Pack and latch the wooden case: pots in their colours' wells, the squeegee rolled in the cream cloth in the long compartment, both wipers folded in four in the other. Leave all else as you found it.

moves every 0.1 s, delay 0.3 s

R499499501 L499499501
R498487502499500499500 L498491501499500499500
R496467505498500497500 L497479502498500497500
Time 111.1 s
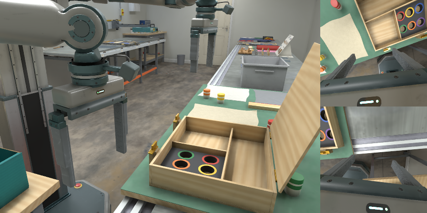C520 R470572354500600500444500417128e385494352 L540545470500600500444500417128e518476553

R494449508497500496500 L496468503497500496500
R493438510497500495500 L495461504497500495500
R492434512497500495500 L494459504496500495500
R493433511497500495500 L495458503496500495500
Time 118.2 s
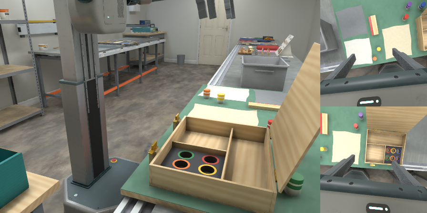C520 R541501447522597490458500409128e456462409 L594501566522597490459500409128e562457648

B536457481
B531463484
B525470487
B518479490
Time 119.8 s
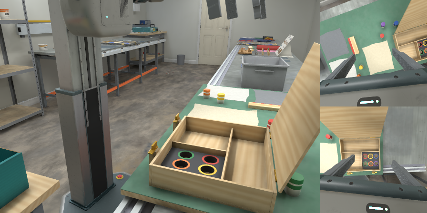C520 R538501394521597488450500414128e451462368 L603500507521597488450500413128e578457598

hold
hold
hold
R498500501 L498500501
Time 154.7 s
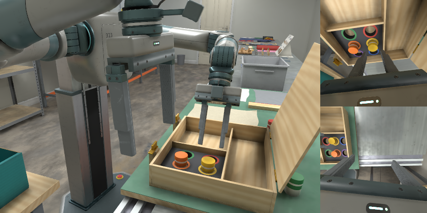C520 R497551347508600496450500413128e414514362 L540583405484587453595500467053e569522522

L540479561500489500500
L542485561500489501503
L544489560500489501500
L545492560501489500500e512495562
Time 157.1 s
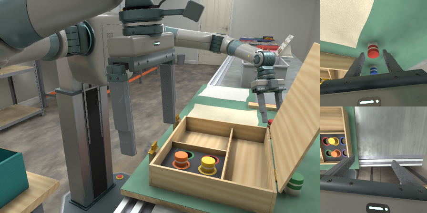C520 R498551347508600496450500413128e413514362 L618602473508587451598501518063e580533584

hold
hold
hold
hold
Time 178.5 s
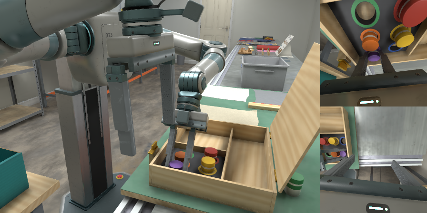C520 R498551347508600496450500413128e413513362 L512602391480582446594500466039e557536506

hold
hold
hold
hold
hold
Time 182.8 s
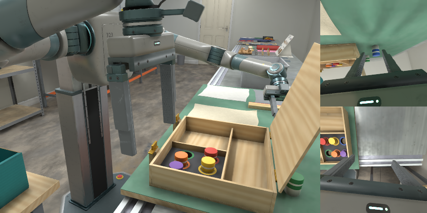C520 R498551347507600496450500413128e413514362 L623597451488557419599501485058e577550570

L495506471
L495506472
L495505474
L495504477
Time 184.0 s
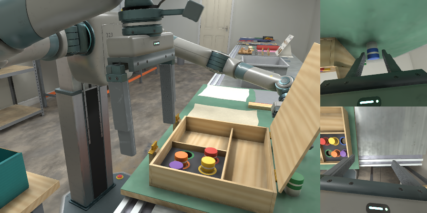C520 R498551347508600496450500413128e413514362 L620603428489558419599500486058e573551547

hold
L499499501500500500496
hold
L499498502500500500496
hold
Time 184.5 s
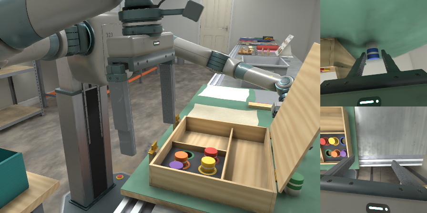C520 R498551347508600496450500413128e413514362 L620603428489558419599500486051e573551547

L499498502500500500496
hold
L499499502500500500496
hold
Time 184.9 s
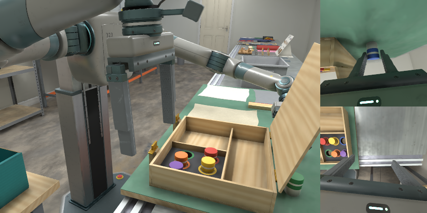C520 R498551347508600496450500413128e413514362 L620603428489558419599500486043e573551547

L499499502500500500496
hold
hold
L499499501500500500506
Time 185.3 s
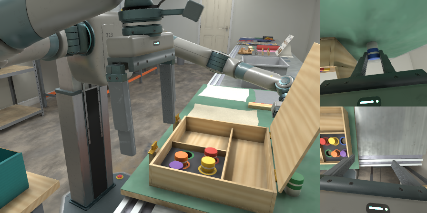C520 R497551347508600496450500413128e413514362 L620603428489558419599500486039e573551547

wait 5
L498499501
hold
hold
hold
L499496506
L500492511
L502489521
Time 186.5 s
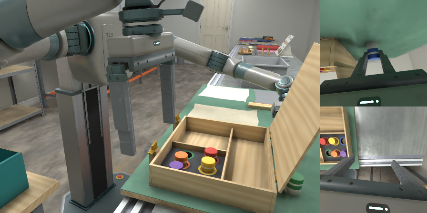C520 R498551347508600496450500413128e413514362 L620603428489558419599500486039e573551547

L504486529
L504487536499500500500
L505488540
L505490542
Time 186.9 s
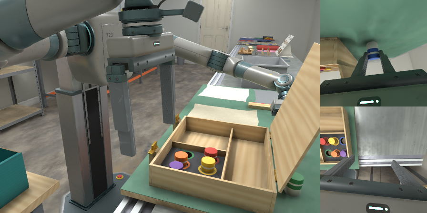C520 R498551347508600496450500413128e413514362 L621601432489558419599500486039e575550553

L505490545
L501485551
L495478557
L485471560e502484567
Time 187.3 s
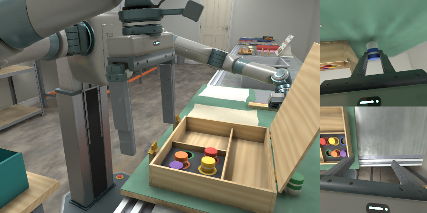C520 R498551347508600496450500413128e413514362 L622598444489558419599500486039e577550566

L475468559e500480568
L464466553500502501500
L455465546500504501500
L447464535
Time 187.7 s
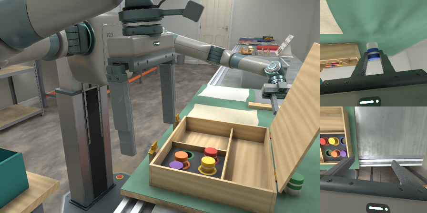C520 R498551347508600496450500413128e413514362 L619591462490558419599499487039e577546586

L442464524500505500500
L438465510
L435468497500505500500
L435471483500504501500
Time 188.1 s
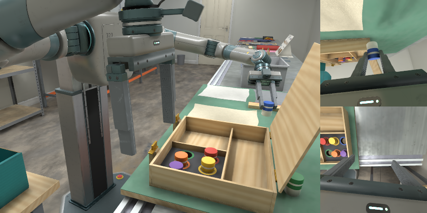C520 R498551347508600496450500413128e413514362 L603579474487558419599500483039e575539604

L437475472500505501500
L441477463e510487473
L444481457500504500500e512487462
L447483452499504500500e513486453
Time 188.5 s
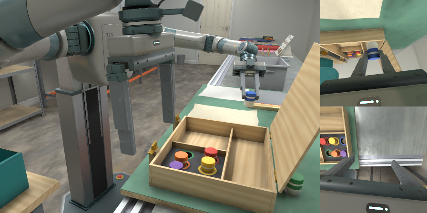C520 R498551347508600496450500413128e414514362 L586571470484558420598500480039e575534607

L450486449499504500500e512489447
L452489446500504500500
L455491444500503500500
L457493442500503500500
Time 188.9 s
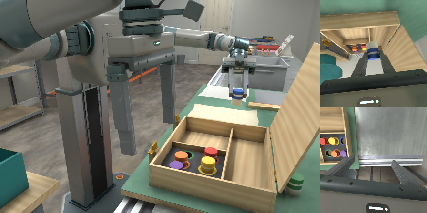C520 R498551347507600496450500413128e414514362 L569566456480558421597500476039e579529594

L459496441499503500500
L461498440499503500500
L463500439499504500500e495501432
L465503438
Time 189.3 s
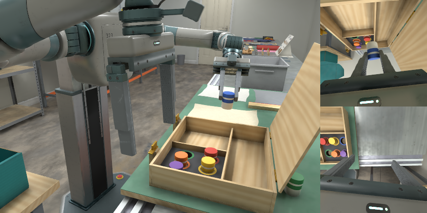C520 R498551347507600496450500413128e414514362 L556564437477558422596500472039e581528575

L466505438500503500500
L467510438500503500500
L468514438500503500500
L470521440
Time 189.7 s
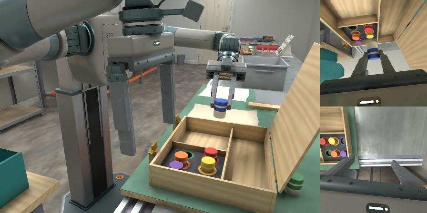C520 R498551347507600496450500413128e414514362 L546565418474558423595500469039e579528554

L473527442
L476537448e473523447
L480544454
L486550466
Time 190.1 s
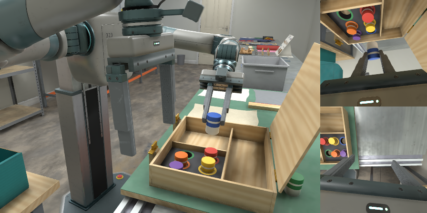C520 R498551347507600496450500413128e414514362 L536571398472558424594501466039e573532533

L491551477
L495544488
L497534495
L499522500
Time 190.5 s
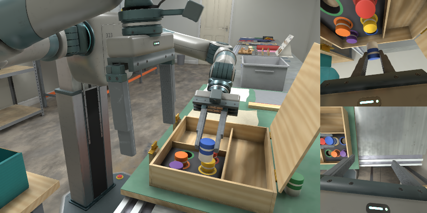C520 R497551347508600496450500413128e414514362 L531586385472558424594501466039e566540521

hold
hold
hold
hold
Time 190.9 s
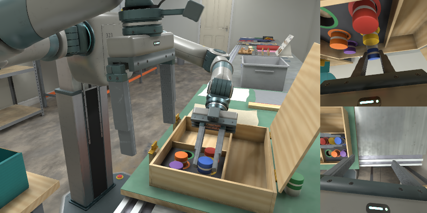C520 R498551347508600496450500413128e414514362 L531595384472558423594501466039e563546520

hold
L499499501
L499500500
L498502500
L499503501
L499503501
L500504502
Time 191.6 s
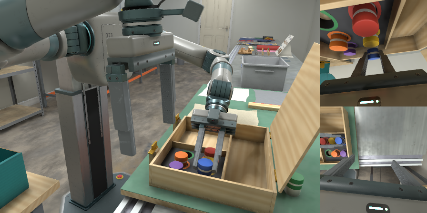C520 R498551347508600496450500413128e414514362 L531595384472558423594501466039e563547519

L499505502
L499506502
L499507501
L499508502
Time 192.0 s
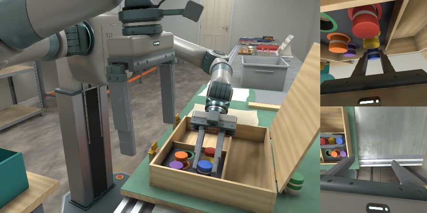C520 R498551347508600496450500413128e414514362 L531597383472558423594501466039e563548519

L499508502
L499508502
hold
hold
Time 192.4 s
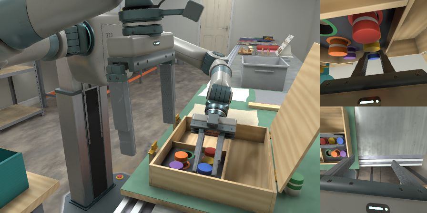C520 R498551347508600496450500413128e414514362 L531599383472558423594500466039e562549519

hold
hold
L499499502499500500510
hold
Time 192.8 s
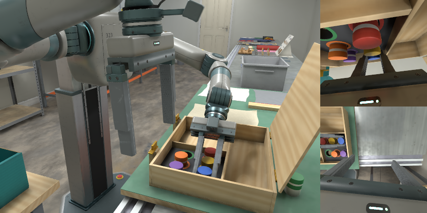C520 R498551347508600496450500413128e414514362 L531601383472558423594500466039e562550519

hold
L500499501500500500500
hold
hold
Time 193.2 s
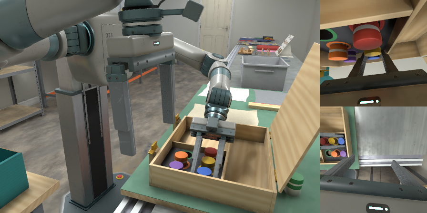C520 R497551347508600496450500413128e414514362 L531601384472557423594500466049e562551519

hold
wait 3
L499498502
hold
hold
